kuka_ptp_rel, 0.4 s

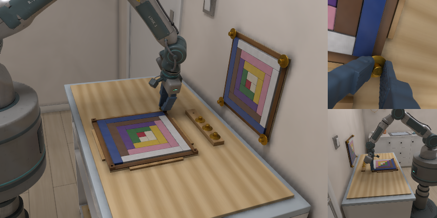R joints 5 48 95 24 40 -23, 616 16 850, 0 26 -97, 1 97 26, 14. Torso joints 200. Base. Camera 172 -997 1446, 35 80 -49, 93 -37 6

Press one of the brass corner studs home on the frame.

PTP_REL {A1 0.03, A2 2.19, A3 -0.69, A4 0.67, A5 -1.27, A6 -0.90}
GRIP(9.3)
